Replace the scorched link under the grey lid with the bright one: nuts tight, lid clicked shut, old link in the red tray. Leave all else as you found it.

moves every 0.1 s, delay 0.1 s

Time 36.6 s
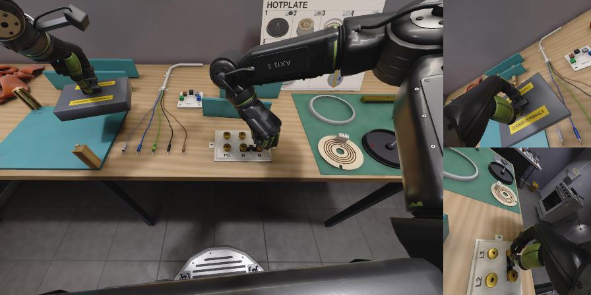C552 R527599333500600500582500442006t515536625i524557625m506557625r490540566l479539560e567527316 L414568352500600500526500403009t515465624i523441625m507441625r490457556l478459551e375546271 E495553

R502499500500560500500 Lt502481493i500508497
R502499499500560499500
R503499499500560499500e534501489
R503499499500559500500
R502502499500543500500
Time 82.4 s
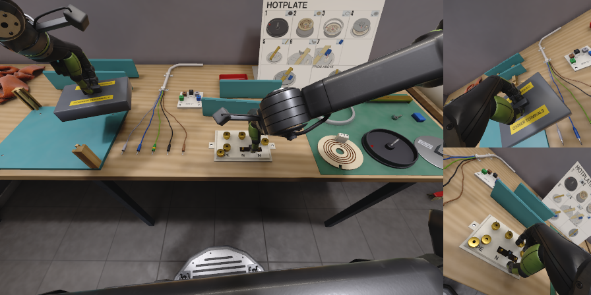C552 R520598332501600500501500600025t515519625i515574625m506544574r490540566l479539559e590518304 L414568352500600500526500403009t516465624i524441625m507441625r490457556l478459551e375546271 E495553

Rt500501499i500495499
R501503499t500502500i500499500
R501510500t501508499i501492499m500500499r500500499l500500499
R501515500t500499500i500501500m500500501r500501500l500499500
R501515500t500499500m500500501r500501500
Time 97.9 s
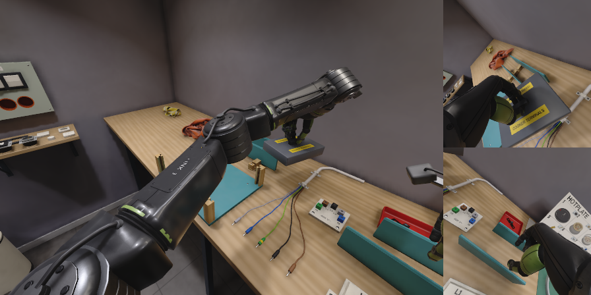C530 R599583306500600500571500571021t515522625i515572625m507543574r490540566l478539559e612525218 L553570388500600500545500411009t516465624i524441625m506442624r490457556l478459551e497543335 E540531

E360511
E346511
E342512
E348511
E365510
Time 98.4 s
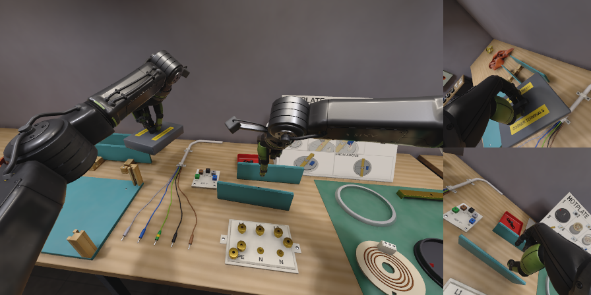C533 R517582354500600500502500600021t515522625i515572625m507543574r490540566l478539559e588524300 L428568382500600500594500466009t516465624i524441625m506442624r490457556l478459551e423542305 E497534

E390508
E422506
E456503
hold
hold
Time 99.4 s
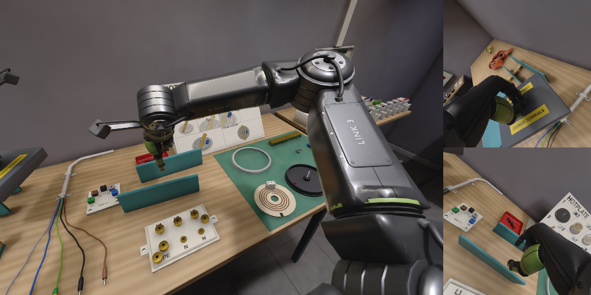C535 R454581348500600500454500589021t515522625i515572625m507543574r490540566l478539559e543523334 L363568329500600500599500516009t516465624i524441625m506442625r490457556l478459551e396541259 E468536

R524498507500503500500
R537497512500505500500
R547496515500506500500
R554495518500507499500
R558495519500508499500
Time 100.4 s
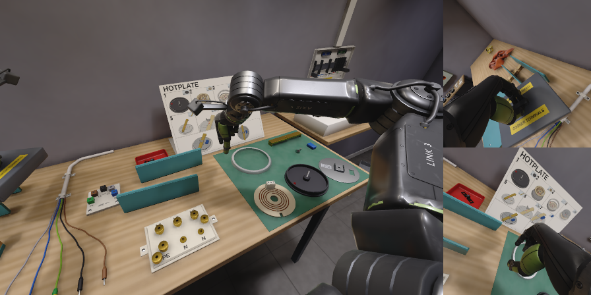C535 R503579365500600500474500597021t515522625i515572625m507543574r490540566l478539559e583534326 L363568329500600500599500515009t516465624i524441625m506442625r490457556l478459551e395541259 E468536

R558496519500508499500 Lt500482494
R559495520500508500500
R559494520500508500500
R558494519500507499500
R557495519501507499500
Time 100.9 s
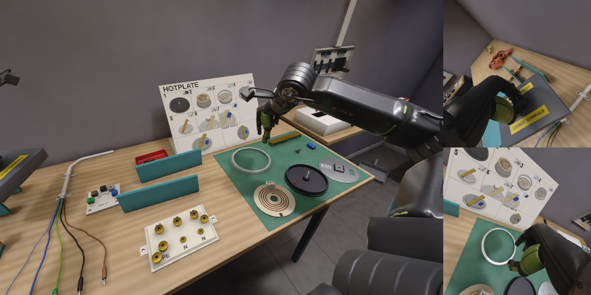C535 R535577376500600499488501599021t515522625i515572625m507543574r490540566l478539559e600547315 L363568329500600500599500515009t515465624i524441625m506441625r490457556l478459551e395541259 E468536

R557495519501508500500
R558495519500508500500
R559495519500508499500
R558495519500508499500
R557495519501508499500
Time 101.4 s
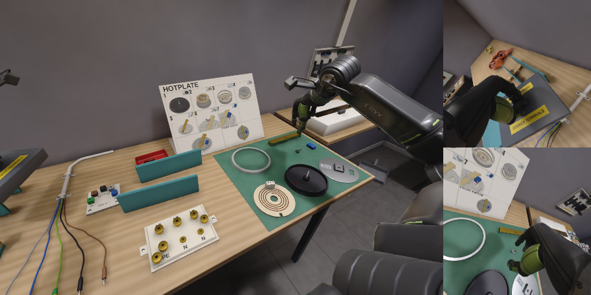C535 R566575387500600499503501600021t515522625i515572625m507543574r490540566l478539559e608555307 L363568329500600500599500516009t515465624i524441625m506441625r490457556l478459551e395541259 E468536

R557495519501508499500
R555495518501507500500
R549495516500506500500
R538495512501505499500
R528496509501504499500
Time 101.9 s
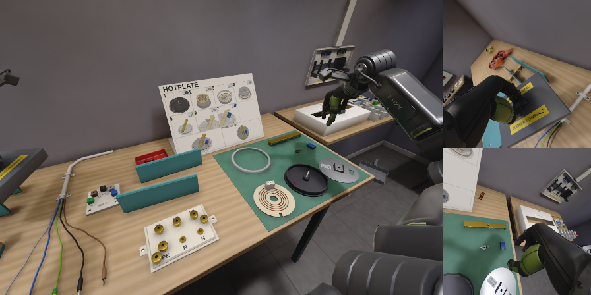C535 R595573397500600499515501599021t515522625i515572625m507543574r490540566l478539559e608555306 L363568329500600500599500516009t515465624i524441625m506441625r490457556l478459551e395541259 E468536

R514497504
R504498500
hold
hold
hold
hold
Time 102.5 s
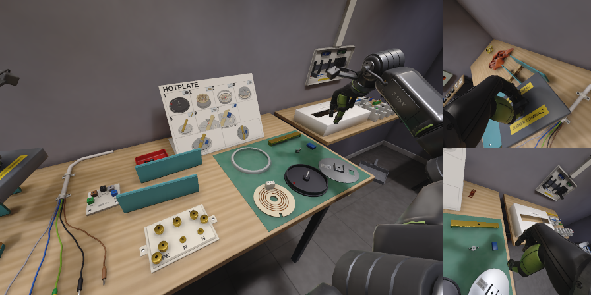C535 R600573399500600500518500598021t515522625i515572625m507543574r490540566l478539559e608555307 L362568329500600500599500516009t515465624i524441625m506441625r490457556l478459551e395541259 E468536

R498498498
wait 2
R499498498
hold
R500498499500501501500
R497499499500507506500
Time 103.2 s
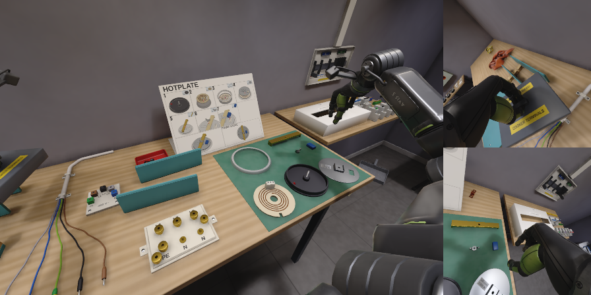C535 R600573399500600500518500598021t515522625i515572625m507543574r490540566l478539559e608555306 L363568329500600500599500516009t515465624i524441625m506441625r490457556l478459551e395541259 E468536

R493500499501515514500
R490500501501526523500
R489500502500535531500
R489500503499540535500
R490500503498542536500
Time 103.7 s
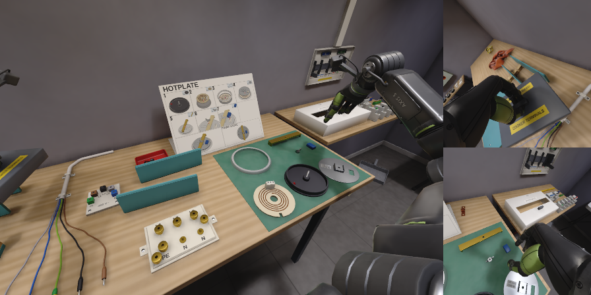C535 R594573401464593508555514582021t515522625i515572625m507543574r490540566l478539559e608555306 L363568329500600500599500516009t515465624i524441625m506441625r490457556l478459551e395541259 E468536

R493499504496543535500
R496499503495543534500
R498499503494543533500
R500500502493543533500
R502502500491543532500
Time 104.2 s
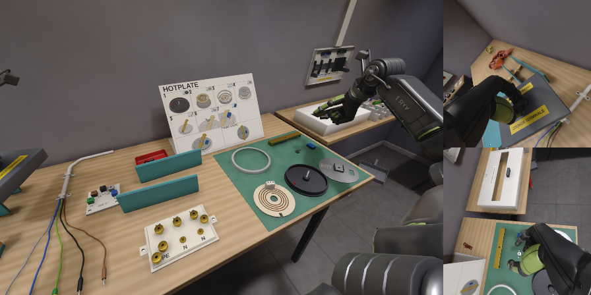C535 R591573405434560545574563523021t515522625i515572625m507543574r490540566l478539559e609556305 L363568329500600500599500516009t515465624i524441625m506441625r490457556l478459551e395541259 E468536

R504504499490544532500
R505505497489544531500
R505506496487545531500
R505507494486544530500
R504508492485544529500
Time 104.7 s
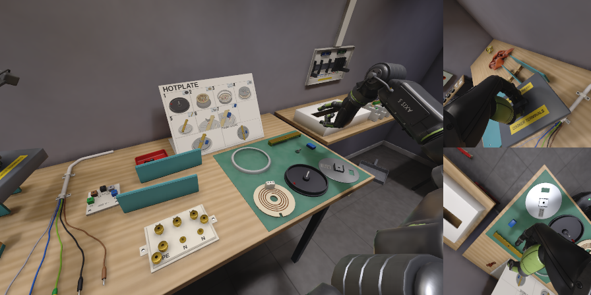C535 R594575406459541582520591464021t515522625i515572625m507543574r490540566l478539559e609556304 L363568329500600500599500516009t515465624i524441625m506441625r490457556l478459551e395541259 E468536

R503509489484544528500
R502510487483543528500
R500510485482543527500e500504500 Le501500502
R499509484480543526500e499504501
R496508483479543526500
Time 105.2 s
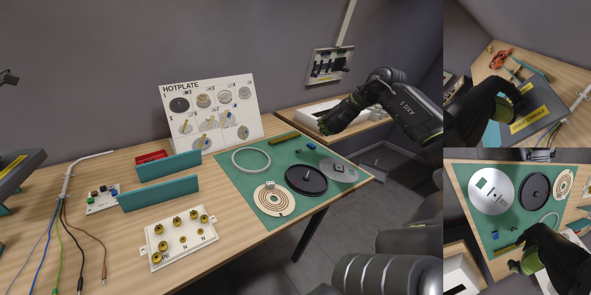C535 R597582400504558581440566455021t515522625i515572625m507543574r490540566l478539559e610557303 L363568329500600500599500516009t515465624i524441625m506441625r490457556l478459551e395541259 E468536

R494509481478543526500
R491506481476544525500
R489504481475543525500
R487502482474542524500
R486501482474541523500
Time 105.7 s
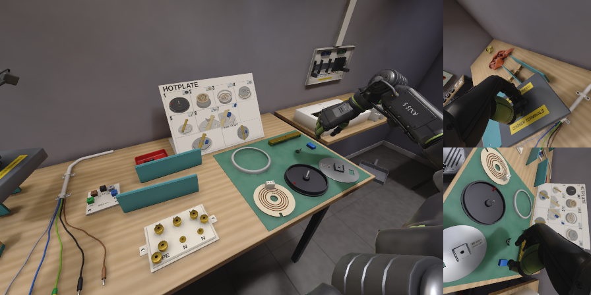C535 R593587389517592536402517505021t515522625i515572625m507543574r490540566l478539559e610557303 L363568329500600500599500516009t515465624i524441625m506441625r490457556l478459551e395541259 E468536

R487498486477534519500
R490497490482526514500
R494497494490515508500
hold
R499499498499501501500
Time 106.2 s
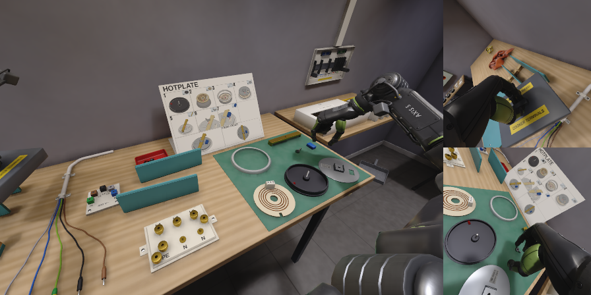C535 R587587383500600500412500548021t515522625i515572625m507543574r490540566l478539559e611558302 L363568329500600500599500515009t515465624i524441625m506441625r490457556l478459551e395541259 E468536

hold
hold
B499497503
B497491508
B494484515
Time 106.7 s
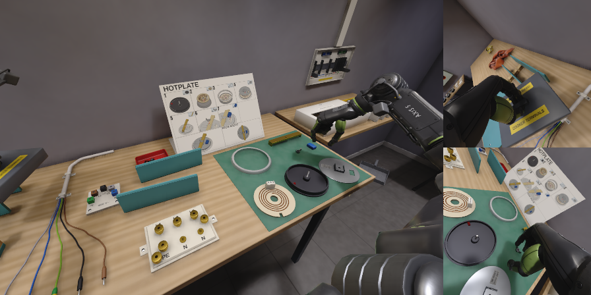C535 R588587383500600500412500548021t515522625i515572625m507543574r490540566l478539559e611558302 L363568329500600500599500516009t515465624i524441625m506441625r490457556l478459551e395541260 E468536

L503497499 B491477521
B489470528
B487463535
B485457540
B483452544
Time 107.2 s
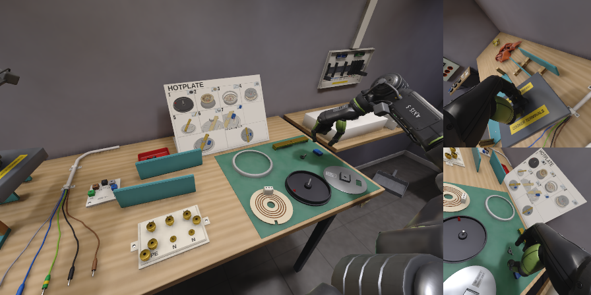C535 R588587383500600500412500548021t515522625i515572625m507543574r490540566l478539559e610558300 L363568329500600500599500516009t515465624i524441625m506441625r490457556l478459551e394541261 E468536

B482448548
B481444552
B480441555
B480440556
B479438557
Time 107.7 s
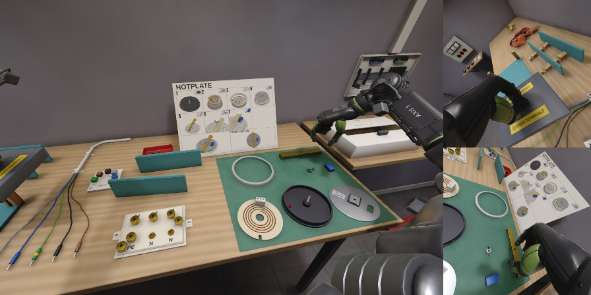C535 R588588383500600500412500548021t515522625i515572625m507543574r490540566l478539559e609558300 L363567329500600500599500515009t515465624i524441625m506441625r490457556l478459551e393541261 E468536

R499498499 B479438557
B479438557
B480440556
B481443553
B482447550
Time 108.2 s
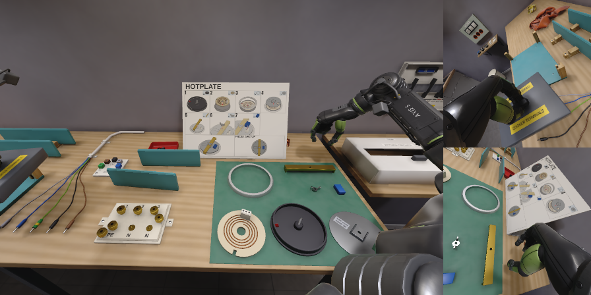C535 R587588383500600500412500548021t515522625i515572625m507543574r490540566l478539559e608558300 L362567329500600500599501515009t515465624i524441625m506441625r490457556l478459551e392541261 E468536

B483452545
B484456541
B486461536
Lt500481493i498509497m500508497 B489468530
B491474524
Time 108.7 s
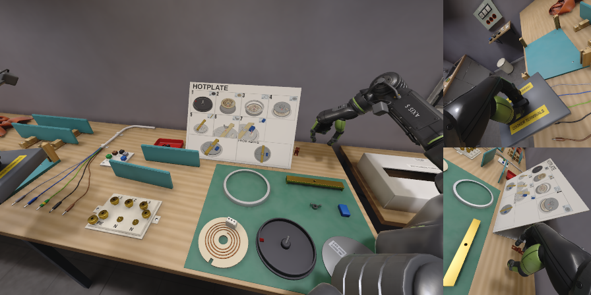C535 R587587383500600500412500548021t515522625i515572625m507543574r490540566l478539559e609558301 L362567329500600500599500516009t515465624i524441625m506441625r490457556l478459551e393541260 E468536

B493482517
Lt501482493m500510496 B495489511
hold
hold
hold
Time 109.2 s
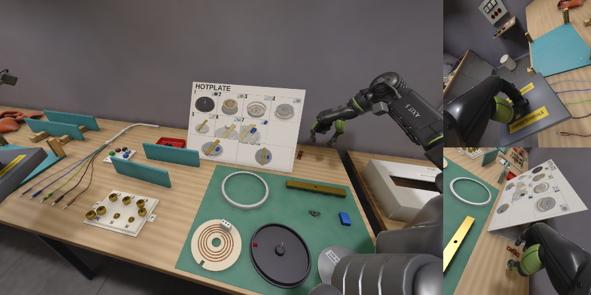C535 R587587383500600500412500548021t515522625i515572625m507543574r490540566l478539559e610558302 L362568329500600500599500516009t514465624i524441625m507441626r490457556l478459551e394541259 E468536

hold
hold
hold
hold
hold
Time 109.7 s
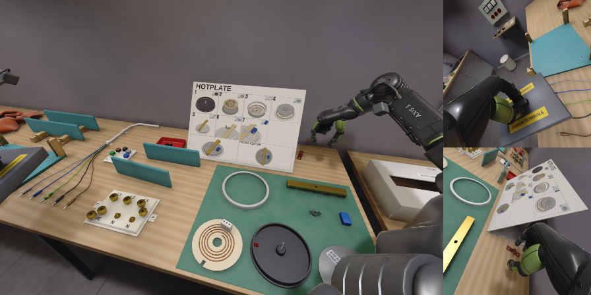C535 R587588383500600500412500548021t515522625i515572625m507543574r490540566l478539559e610558302 L363567329499600500599501515009t514465624i524441625m507441626r490457556l478459551e395541259 E468536

R499500500 Lt502482493m499511494
R499507507500501500500
R499517516
R497527526500502500500
R494532532500503500500
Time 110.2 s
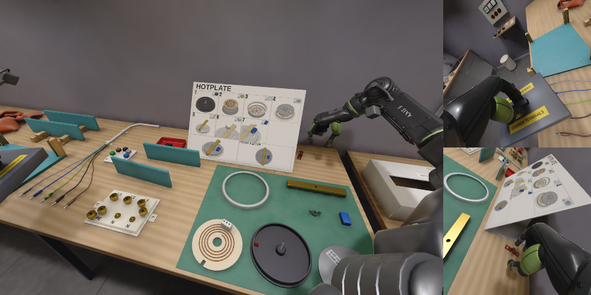C535 R587593388500600499413500549021t515522625i515572625m507543574r490540566l478539559e609557305 L363568329500600500599500516009t515465624i524441625m507441625r490457556l478459551e395541259 E468536

R491528528 L500499499
R489520520501502500500
R493509510
hold
R500498498
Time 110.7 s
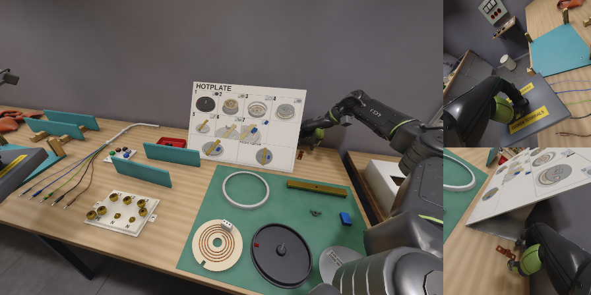C536 R583604399500600499415500552021t515522625i515572625m507543574r490540566l478539559e601554315 L363568329500600500599500515009t515465624i524441625m507441625r490457556l478459551e395541259 E468536

R499498498
R499500499
R497506499
R495512500
R494514500500499500500
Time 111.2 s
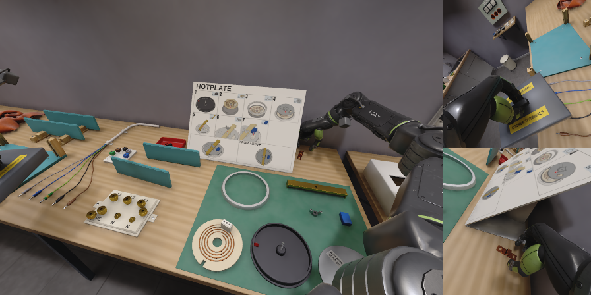C535 R583606399500600500415500552021t515522625i515572625m507543574r490540566l478539559e601554315 L363568329500600500599500516009t515465624i524441625m507441625r490457556l478459551e395541259 E468536

R495513499 Lt503482493m499510495
R498512499
R499511498
R500506498
R500501498
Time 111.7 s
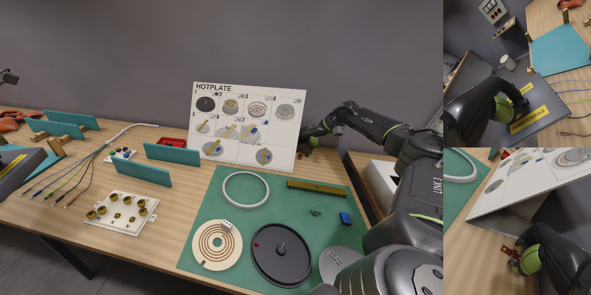C535 R581614400500600499414500551021t515522625i515572625m507543574r490540566l478539559e599555317 L363568329500600500599500515009t516465624i524441625m507441625r490457556l478459551e395541259 E468536

hold
Rt500499500
Rt500505500i499497501
hold
Rt500505500i500496500
Rt500505500i500493500
Rt500505500i501492500
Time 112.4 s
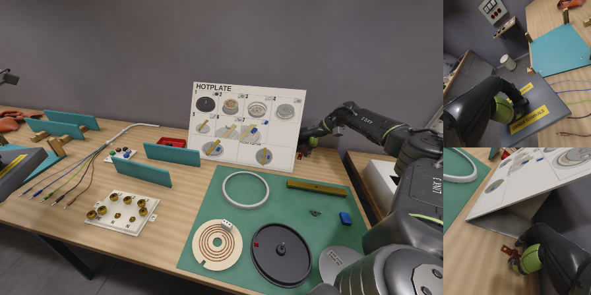C535 R581614400500600500414500551015t515527625i515570626m507543574r490540566l478539559e600556317 L363568329500600500599500516009t516465624i524441625m507441625r490457556l478459551e395541259 E468536

Rt500505500
Rt500504500i501491499
Rt500505500i501492499
Rt500505500i501493500
Rt500501500i500498500
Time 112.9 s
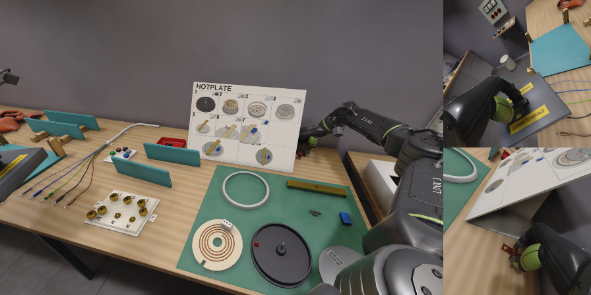C535 R581614400500600500414500551004t515533625i516561626m507543574r490540566l478539559e600556317 L363568329500600500599500516009t516465624i524441625m507441625r490457556l478459551e395541259 E468536

Rt501506498i501493498m500500499
Rt501511496i502488495m500500497r500500497l501500498
Rt502515495i503485494
R500497498t501514495m500500497r500500497l501501497
R500494498t501515495i502486495m500500497r500500497
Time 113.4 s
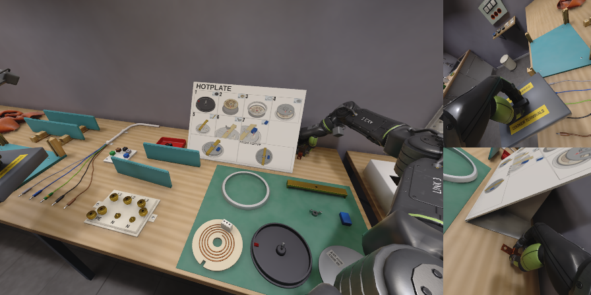C535 R581614400500600500414500551001t515534624i516558625m507543572r490540564l479539558e600556317 L363568329500600500599500516009t516465624i524441625m507441625r490457556l478459551e395541259 E468536

R499491499m500500497l500500498
R500488498m500500497r500500497l500500498
R503479492
R506471484m500500497r500501497l500501498
R508463470
